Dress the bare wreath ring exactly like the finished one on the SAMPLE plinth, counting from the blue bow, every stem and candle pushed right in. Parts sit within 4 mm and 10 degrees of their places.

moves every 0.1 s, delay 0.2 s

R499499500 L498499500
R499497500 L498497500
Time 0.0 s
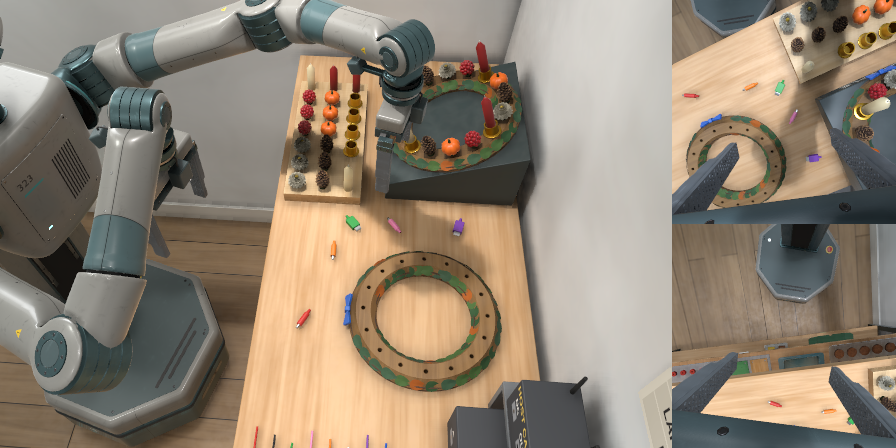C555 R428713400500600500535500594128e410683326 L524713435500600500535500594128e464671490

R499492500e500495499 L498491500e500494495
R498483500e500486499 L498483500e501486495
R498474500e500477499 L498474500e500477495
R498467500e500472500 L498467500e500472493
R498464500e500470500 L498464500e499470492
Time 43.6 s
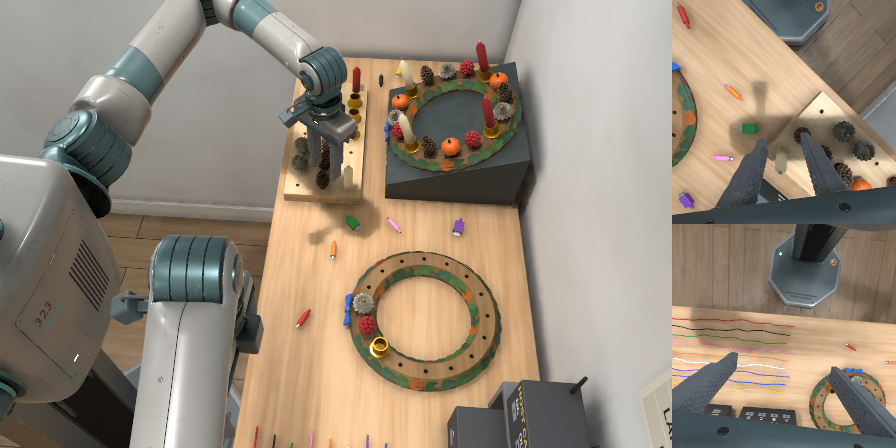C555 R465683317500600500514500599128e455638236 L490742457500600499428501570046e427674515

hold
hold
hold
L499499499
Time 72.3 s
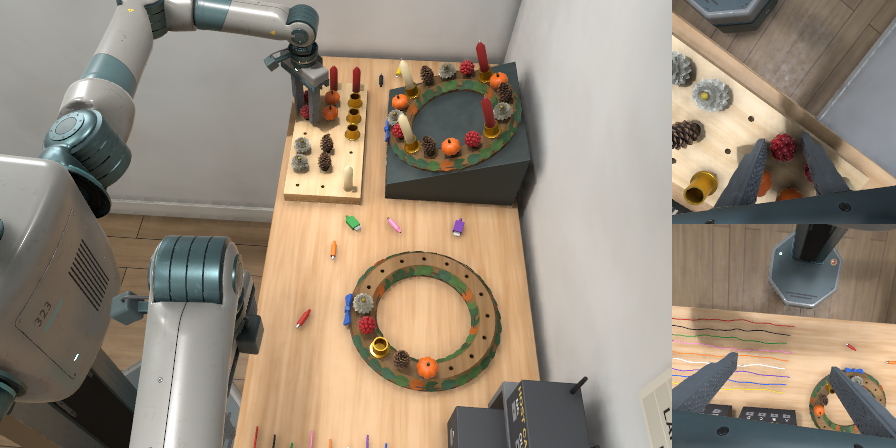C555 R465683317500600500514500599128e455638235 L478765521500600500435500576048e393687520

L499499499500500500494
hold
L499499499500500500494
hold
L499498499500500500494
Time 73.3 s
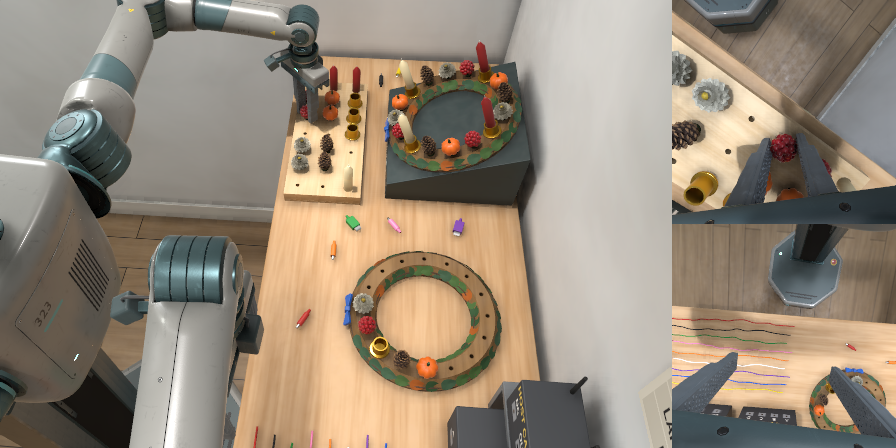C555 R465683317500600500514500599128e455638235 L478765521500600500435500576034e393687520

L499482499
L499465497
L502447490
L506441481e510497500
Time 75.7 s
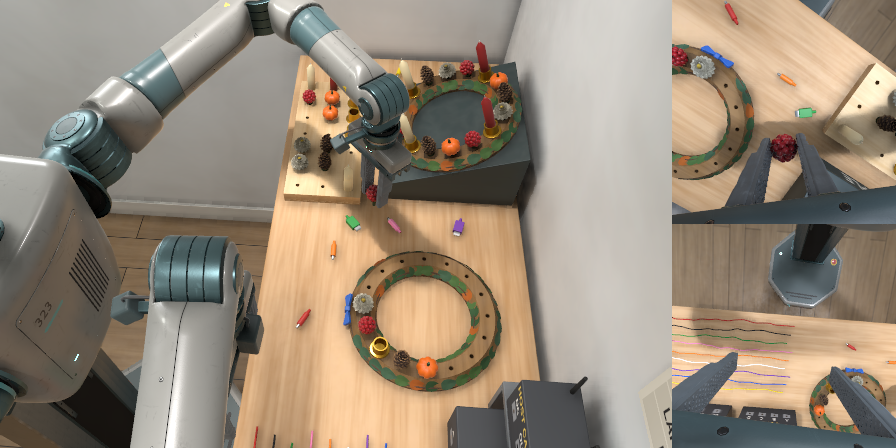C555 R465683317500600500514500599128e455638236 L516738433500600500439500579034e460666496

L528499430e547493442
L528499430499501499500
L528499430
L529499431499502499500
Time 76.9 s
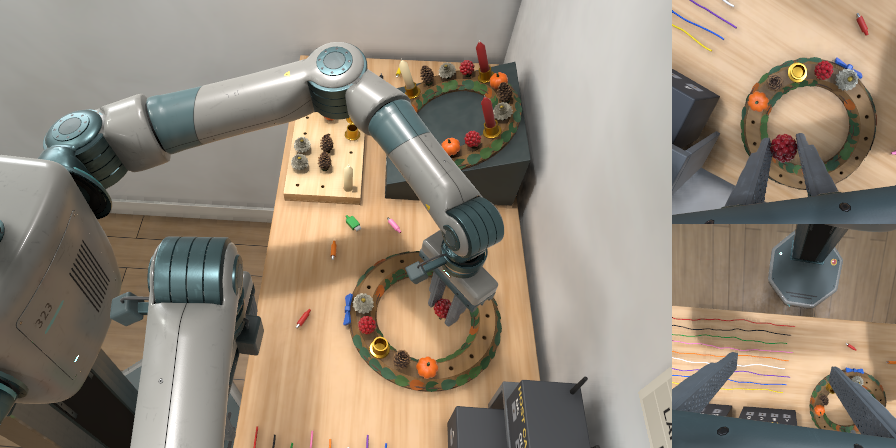C555 R465683316500600500514500599128e455638236 L546738365499600500443499582034e496663437

L508516479
hold
hold
hold
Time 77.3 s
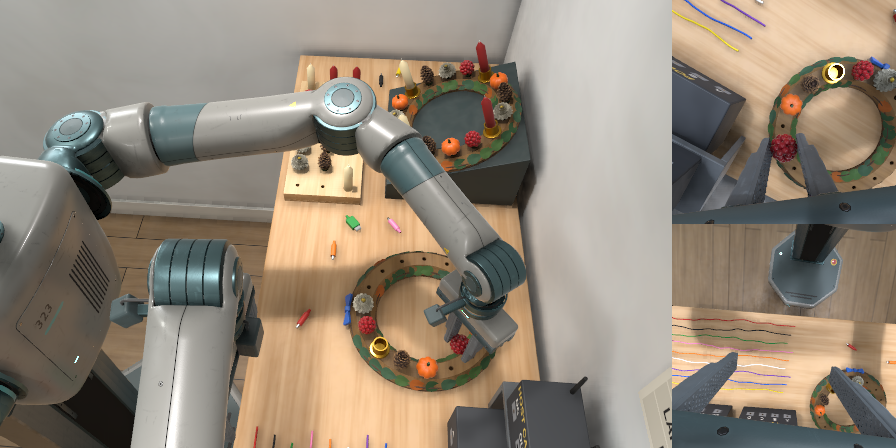C555 R465683316500600500514500599128e455638236 L551743352500600500443500582034e499666420

hold
hold
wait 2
L499499502
hold
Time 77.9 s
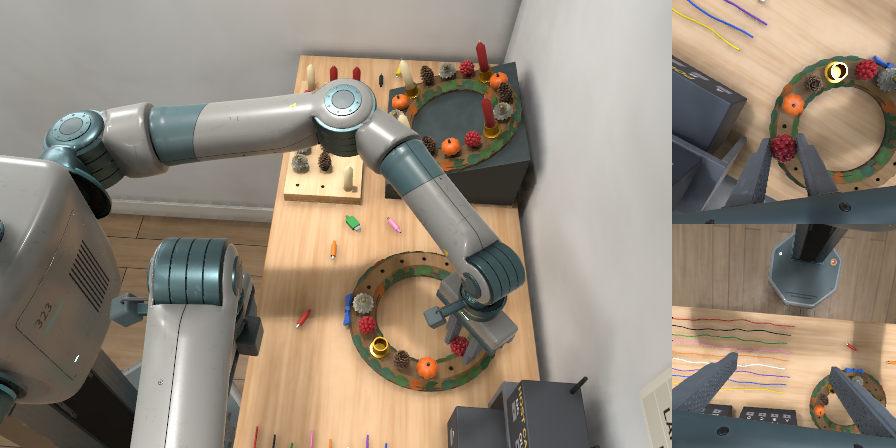C555 R465683316500600500514500599128e455638236 L551744352500600500443500582034e499667420

hold
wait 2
L499511501
L499523501
L499534501
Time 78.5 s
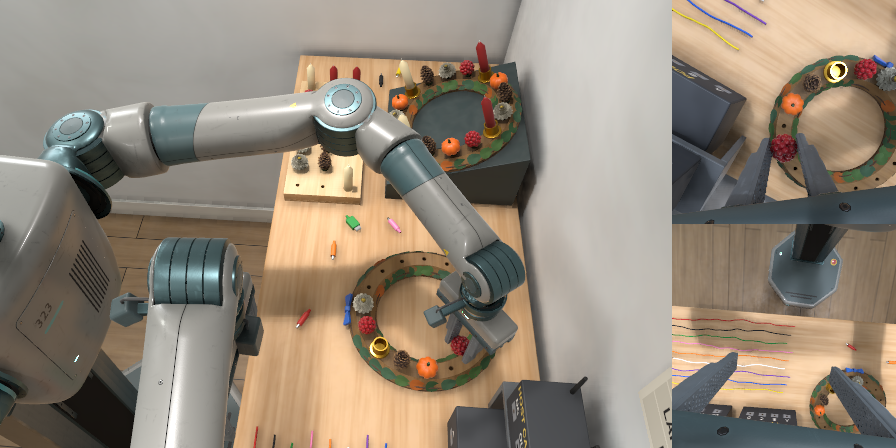C555 R465683316500600500514500599128e455638236 L551744352500600500443500582034e499667420

L499537501
L499533500
L499527501
L499521500
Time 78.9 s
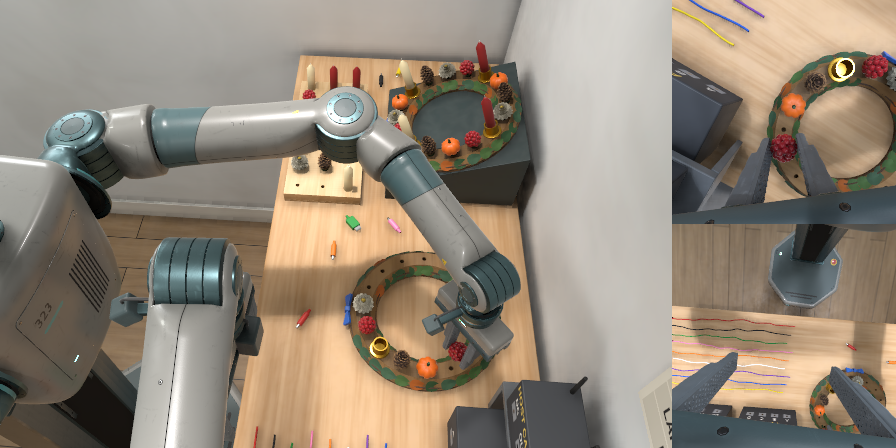C555 R465683316500600500514500599128e455638236 L551752353500600500443500582034e500672420

L498516500
L498510500
hold
L499501501
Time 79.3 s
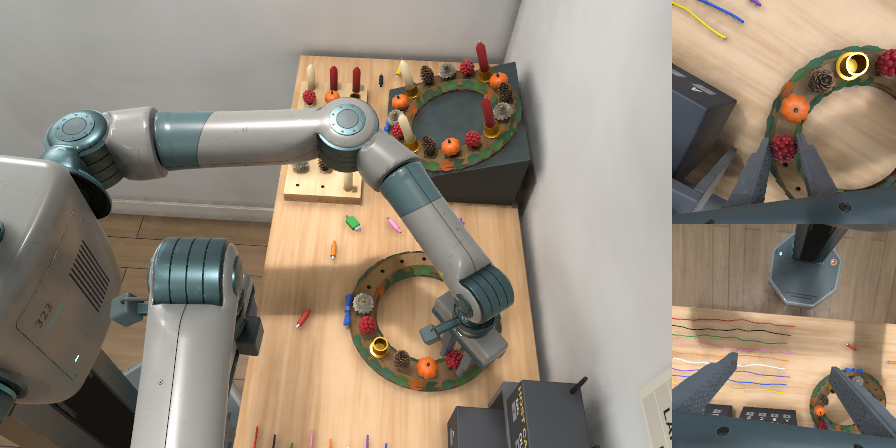C555 R465683316500600500514500599128e455638236 L551760353500600500443500582034e500677419

hold
hold
L499504501
L499509501
L499513500
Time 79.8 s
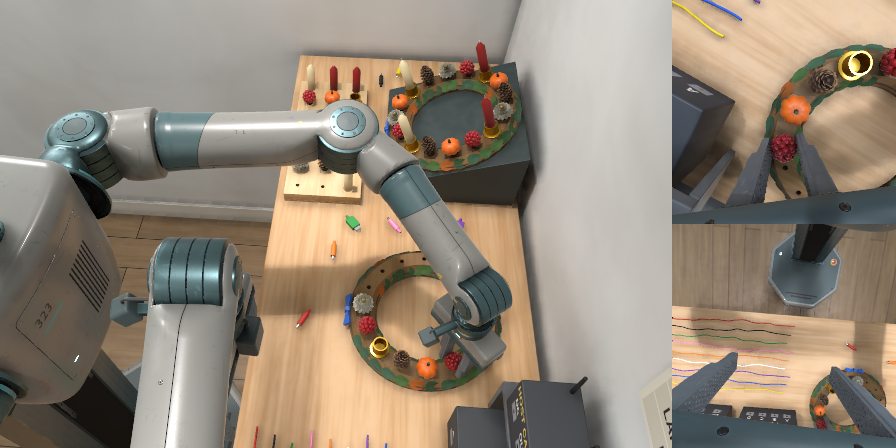C555 R465683316500600500514500599128e455638236 L551762353500600500443500582034e500678419

L499512500
hold
L499503501
hold
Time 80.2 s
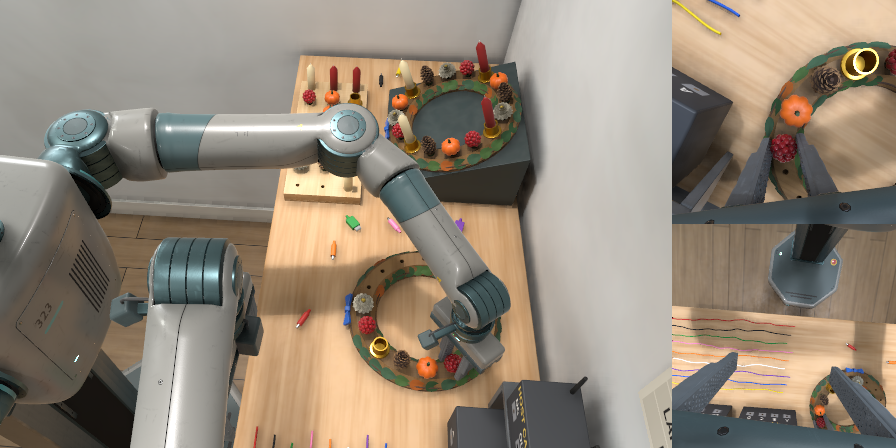C555 R465683316500600500514500599128e455638236 L551765352500600500443500582034e500680419

hold
hold
L499501501500500500514
L499500501500500500511
L499499501
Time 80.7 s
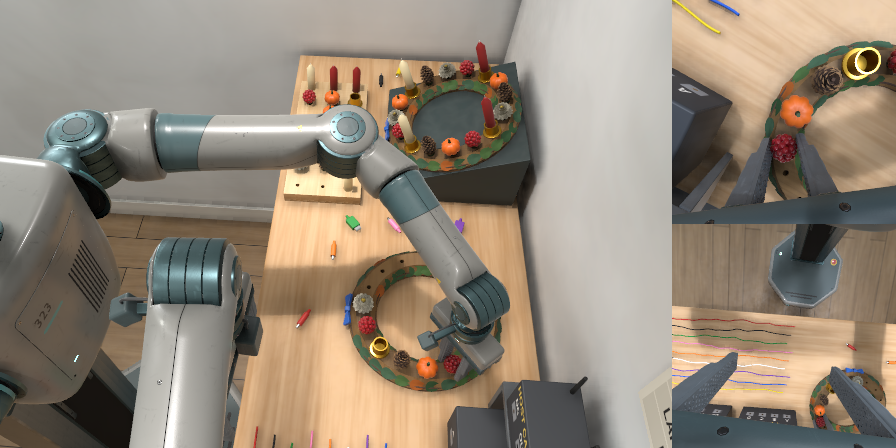C555 R465683316500600500514500599128e455638236 L551766352500600500443500582034e500680419

L498495501
L498487501
L498477501
L498459501
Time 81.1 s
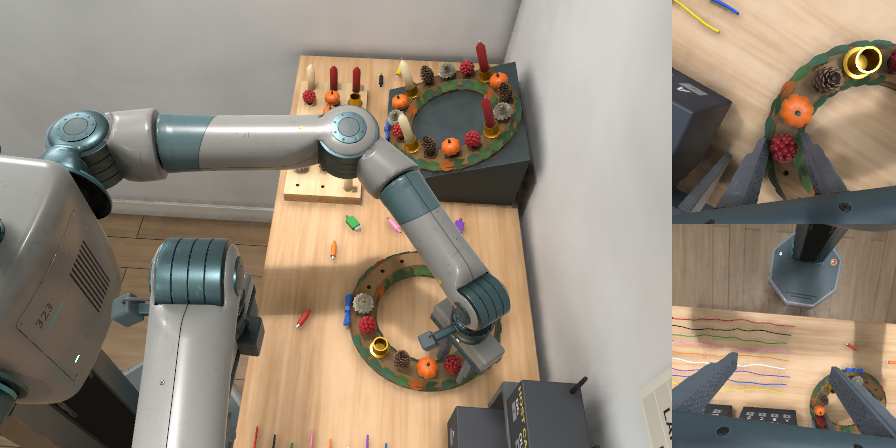C555 R465683316500600500514500599128e455638236 L552766353500600500443500582045e500680419

L496445503
L485442514500499500500
L472450527500497500500e493465537
L460465541500496501500e489471553
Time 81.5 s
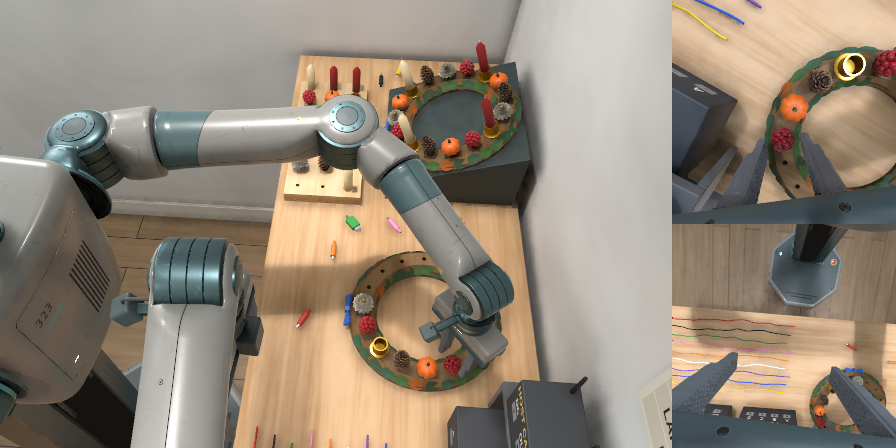C555 R465683316500600500514500599128e455638236 L551756353500600500443500582045e500674420

L454477550500496501500e485481563
L452488556500495501500e482489566
L452494558500495501500e479494566
L454498559500495501500e476496564
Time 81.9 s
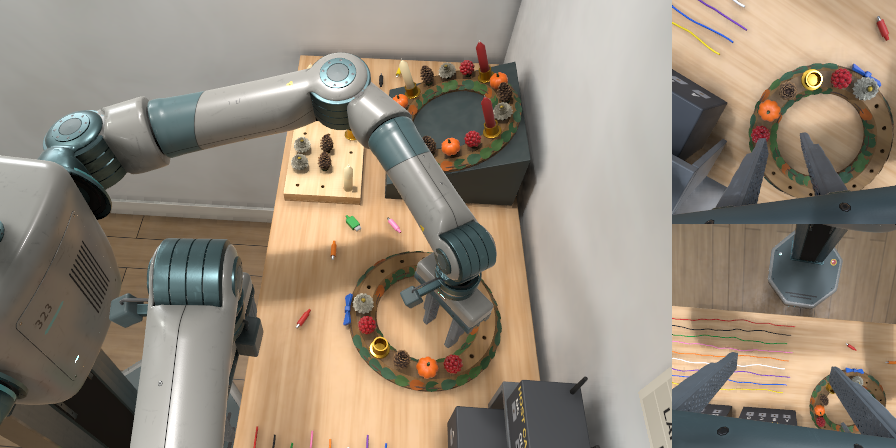C555 R465683316500600500514500599128e455638236 L542743363501600500441501580045e497664435

L455499561500496501500
L457500562500496501500
L459500564501496501500
L462500565501495502500
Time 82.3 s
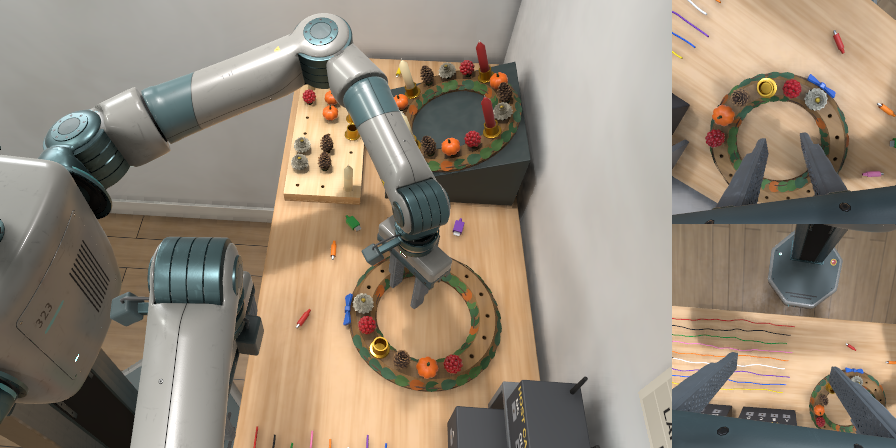C555 R465683316500600500514500599128e455638236 L527741381501600499437501577045e489662457

L465500567501495502500
L468500568500495501500e455507557
L471500569500495501500e452505554
L473500569500495501500
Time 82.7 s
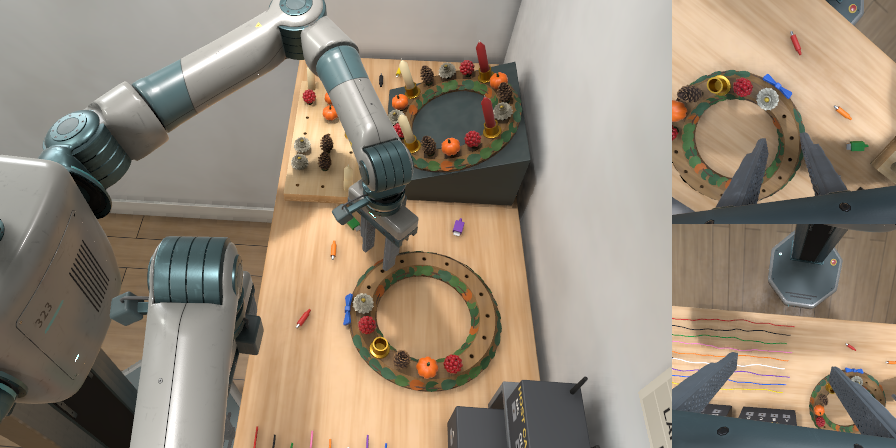C555 R465683317500600500514500599128e455638236 L516741401501600500433501574045e477663477

L476500570501496501500
L479499570501496500500
L482499571501496500500
L486499571501495500500
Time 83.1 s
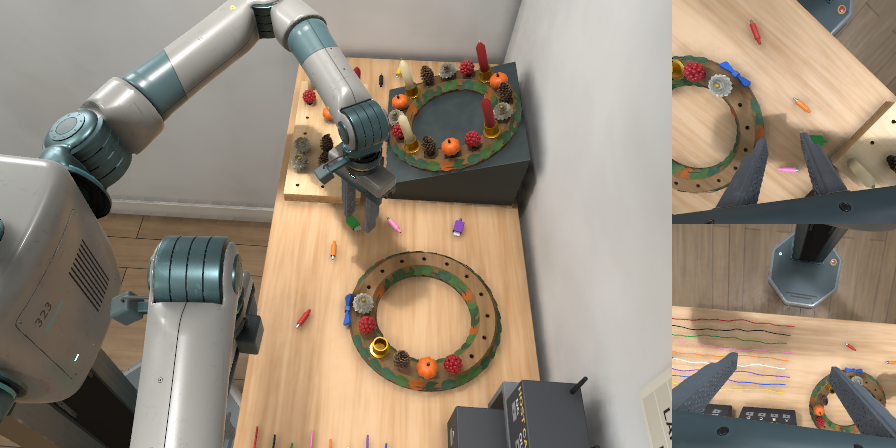C555 R465683317500600500514500599128e455638236 L507741424500600499429501570045e461665495

L488499572501495501500
L492499572501495501500
L494499573500495500500
L497499573501496500500
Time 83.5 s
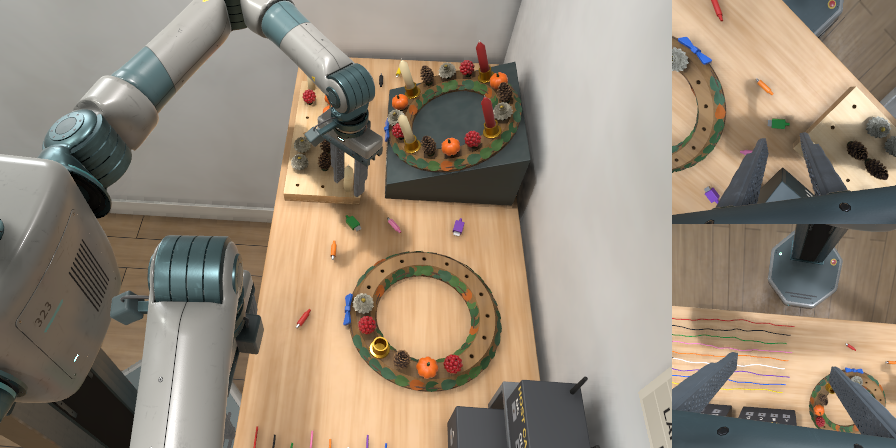C555 R465683317500600500514500599128e455638236 L503741446500600500426501567045e443670507

L499499573501496500500
L502499573501495500500
L505499573501495500500
L508499572501495500500
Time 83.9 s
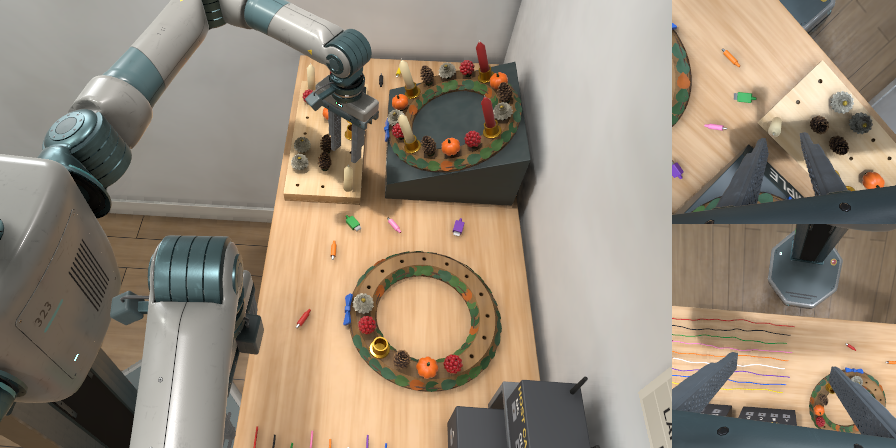C555 R465683317500600500514500599128e455638235 L502741467500600499423501564045e429675514

L509501570501496500500
L508505560
L507509546
L505507528501499499500
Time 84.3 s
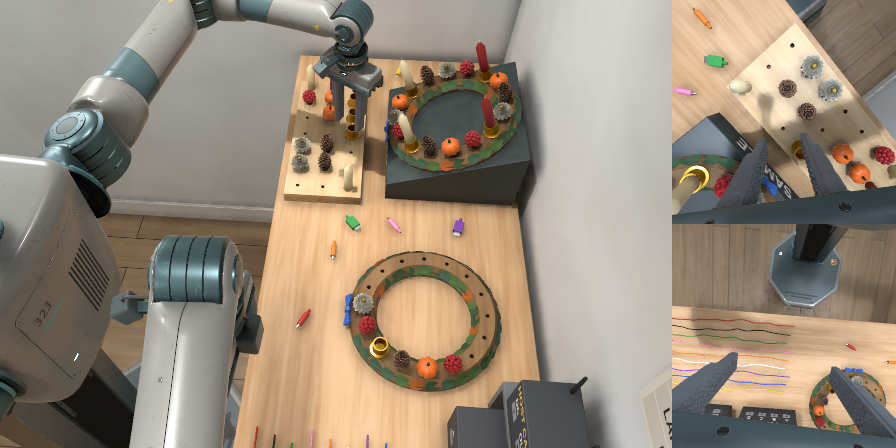C555 R465683317500600500514500599128e455638235 L504742493499600499419500559045e423677516

hold
hold
hold
hold
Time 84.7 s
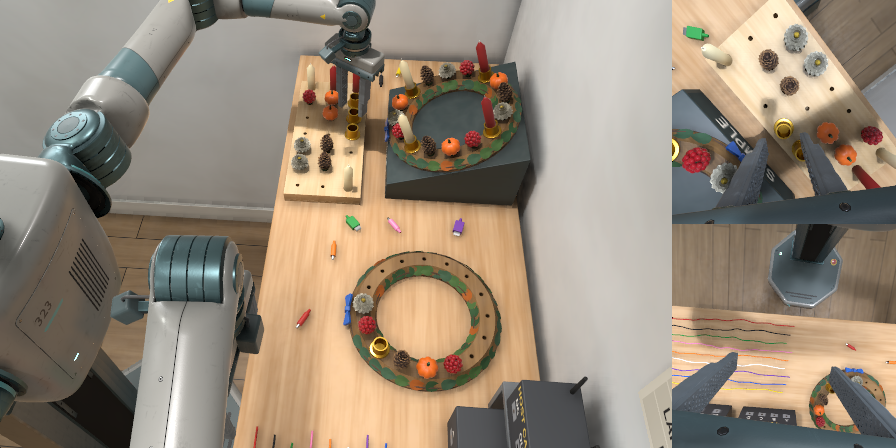C555 R465683317500600500514500599128e455638235 L506744504499600499419500558045e422678516

L499499499
hold
hold
L499499497
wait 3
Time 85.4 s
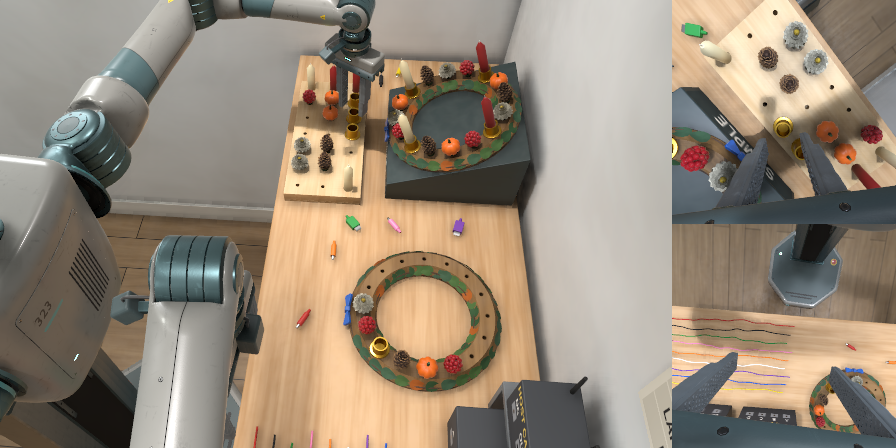C555 R465683317500600500514500599128e455638235 L506745505500600500418500558045e422678516

hold
L499513499
L499528499
L499541499
L499544500
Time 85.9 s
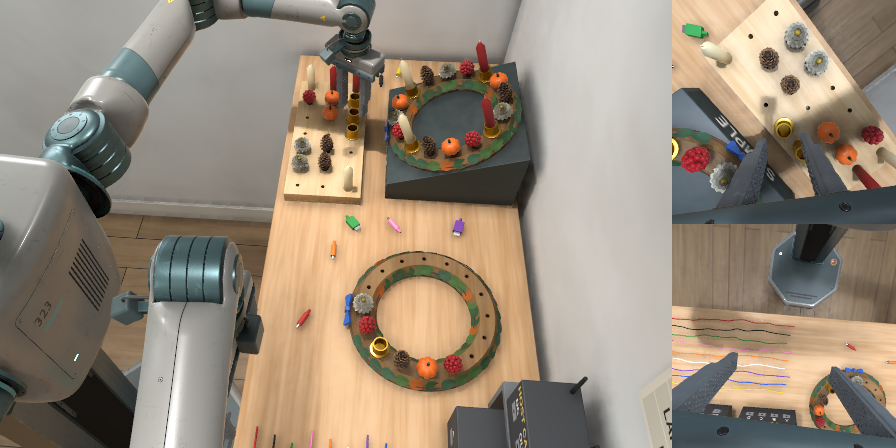C555 R465683317500600500514500599128e455638235 L507745504500600500418500558045e422678516

L499539500
L498530499
L498520499
L498513499
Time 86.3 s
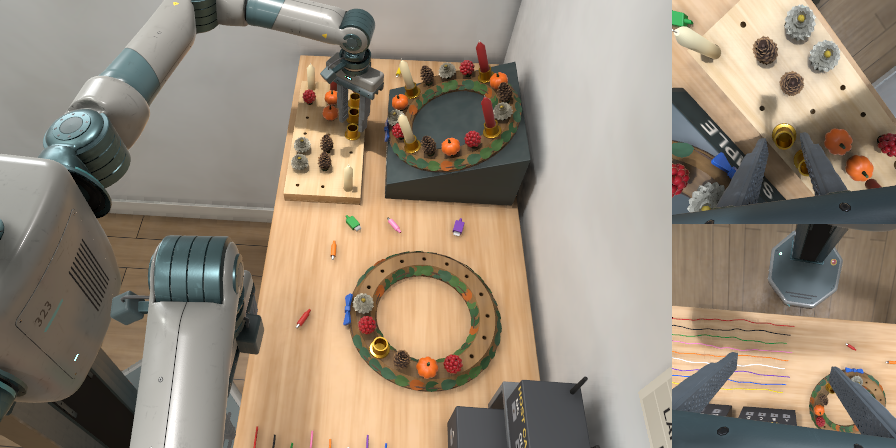C555 R465683317500600500514500599128e455638235 L507759505500600500419500558045e423679516

hold
hold
hold
hold
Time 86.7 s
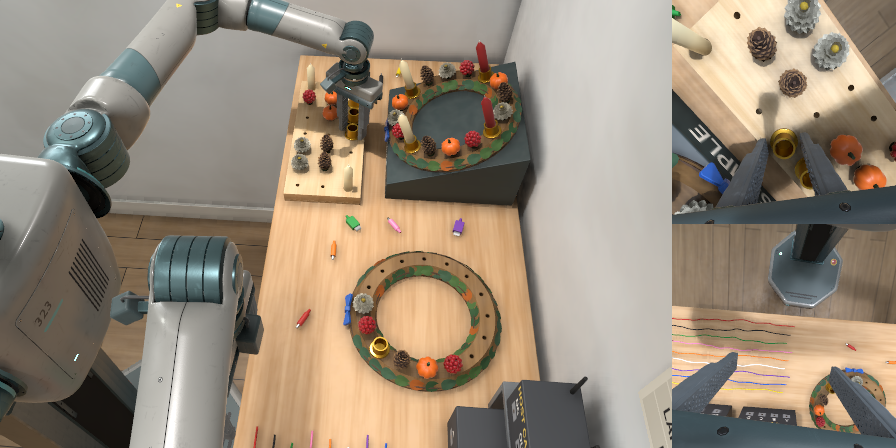C555 R465683317500600500514500599128e455638235 L507764504500600500418500558045e423680516

L499499499
hold
L499499499500500500460
L499499499500500500460
L499499499500500500471
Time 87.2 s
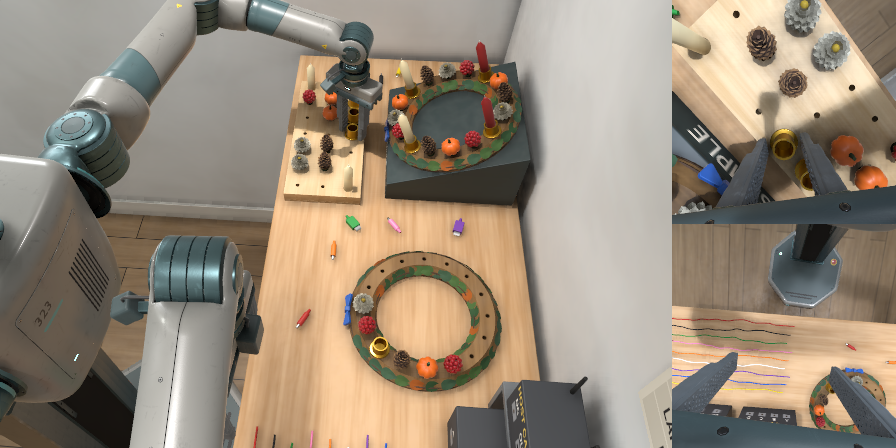C555 R465683317500600500514500599128e455638235 L507765504500600500418500558045e423680516

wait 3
L499482499
L499465499
L499445499
L498433499
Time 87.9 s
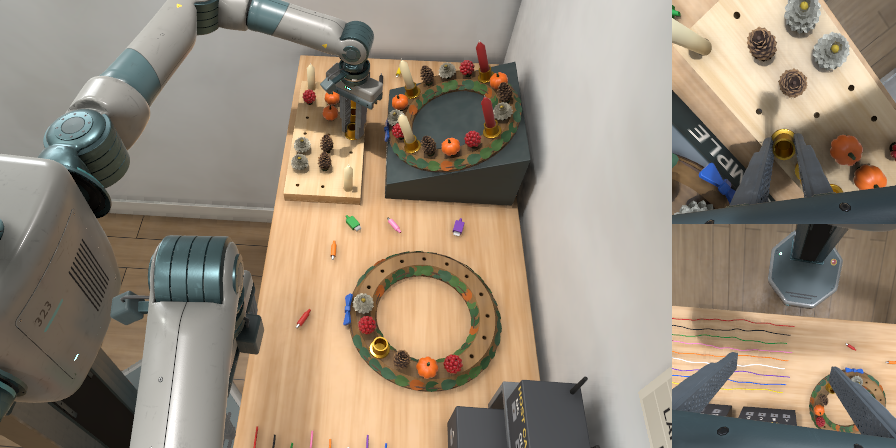C555 R465683317500600500514500599128e455638235 L507763504500600500418500558029e424680516

L498427499
L499426498
L501427495501501500500
L503430488
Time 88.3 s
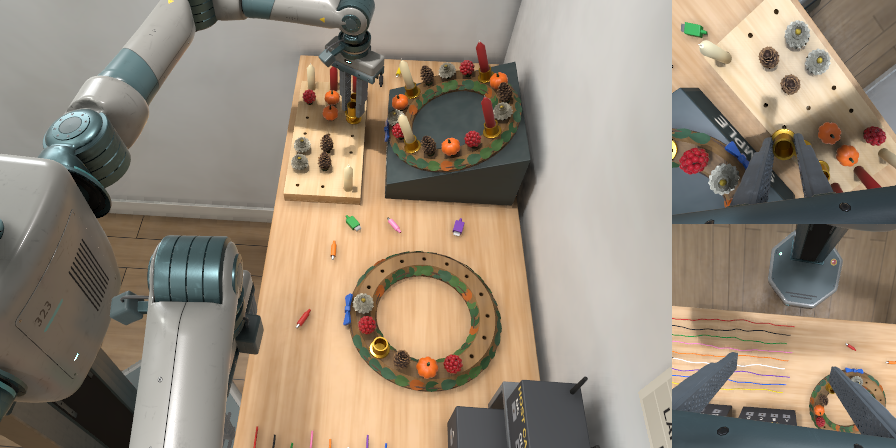C555 R465683317500600500514500599128e455638235 L507743504500600499418501558029e422678516

L509440473e524483491
L514453457500501501500e532481488
L520468443e537481485
L523480435e541483482
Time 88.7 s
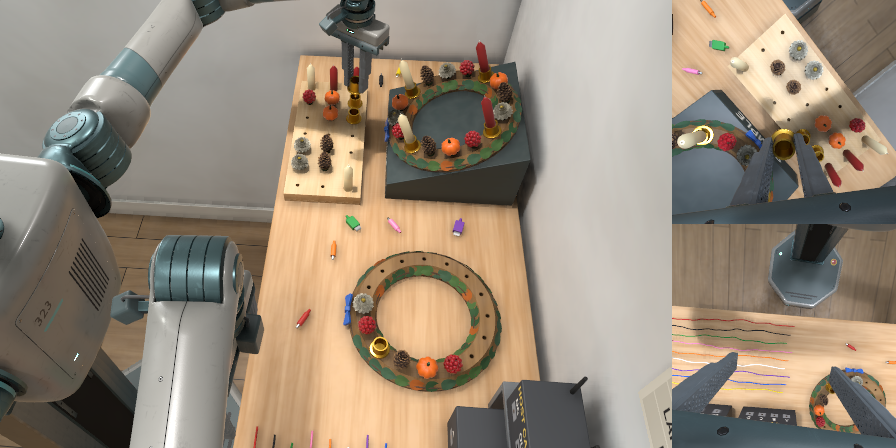C555 R465683317500600500514500599128e455638235 L508722500501600500419501558029e425675515

L524489432500501500500e542485480
L524493431e543487478
L524496431e543488476
L524498431499501500500e544487473
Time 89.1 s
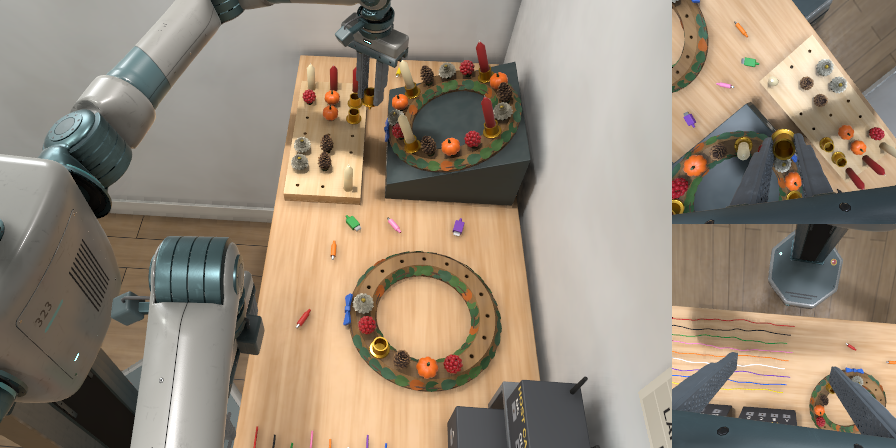C555 R465683317500600500514500599128e455638235 L515716483500600500419500559029e437669510

L525498430
L525499430
L525499430500501499500
L524499430500501499500
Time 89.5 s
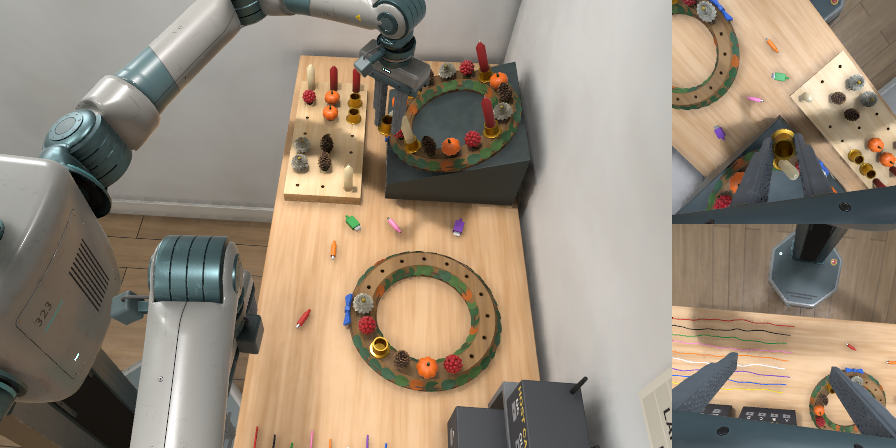C555 R465683317500600500514500599128e455638236 L524716459499600500420499560029e450665502

L524498430
L524498430e544491455
L524498430499501500500e542489452
L524499431
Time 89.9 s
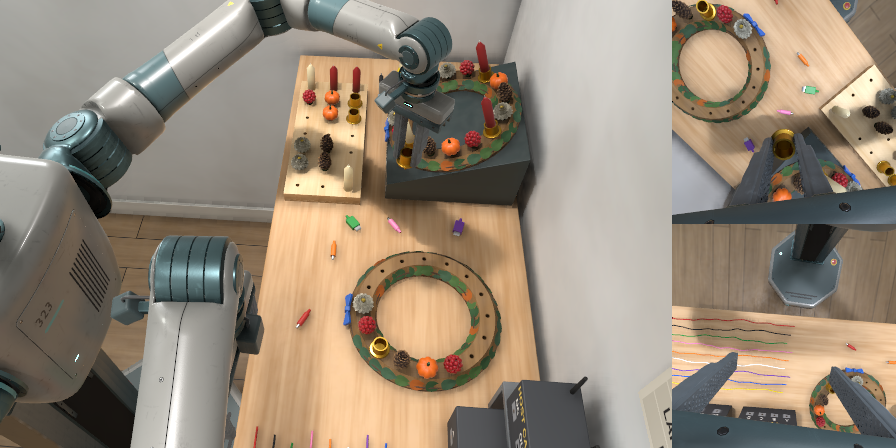C555 R465683317500600500514500599128e455638236 L532716437500600500420500561029e465662491

L525499431500501499500
L525500431500501499500
L525501430
L524502430500501499500
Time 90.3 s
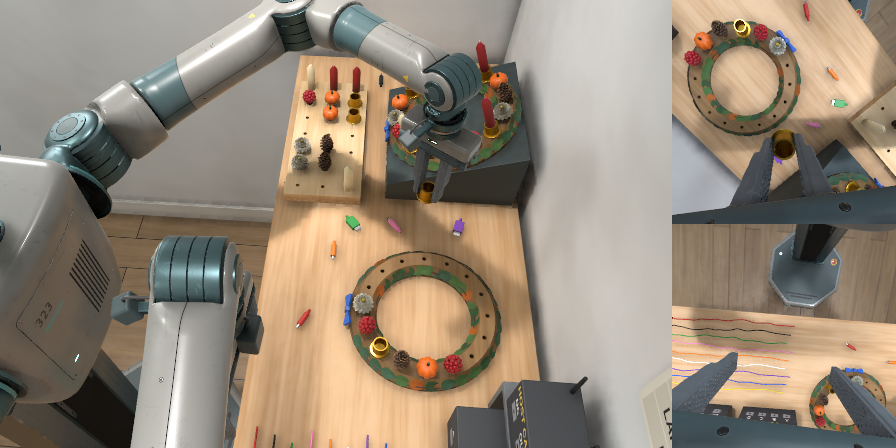C555 R465683317500600500514500599128e455638236 L541716416499600500421499561029e478659476

L524505431
L524508431500501499500
L524512432
L523517434500501499500
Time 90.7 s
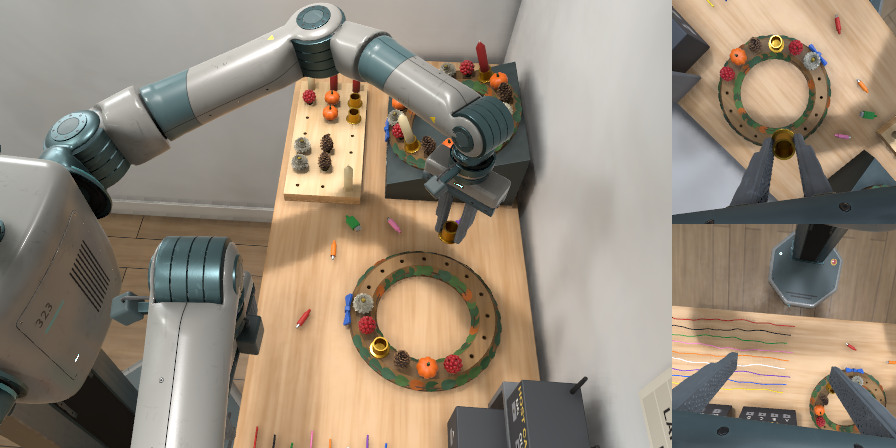C555 R465683316500600500514500599128e455638236 L548717396499600500421499562029e488658457

L522524437500501499500
L521531440
L519541447499501499500
L515548457
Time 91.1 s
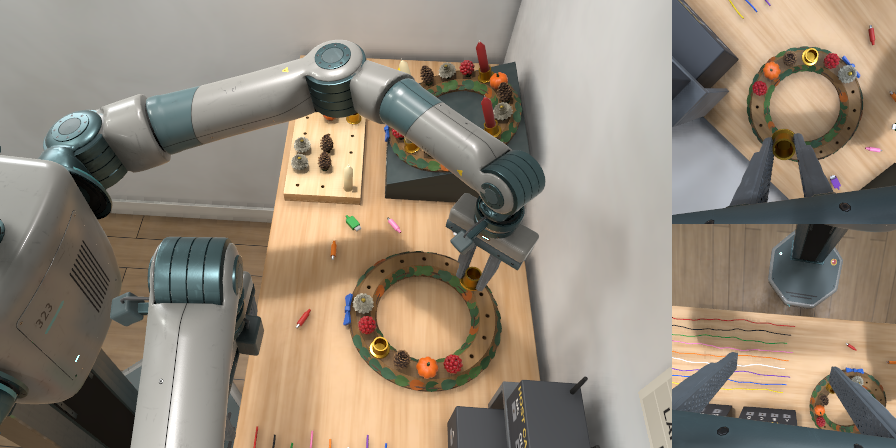C555 R465683316500600500514500599128e455638236 L557723373499600500422499563029e496661436

L510550471500501499500
L505544483
L502529493
L500515498
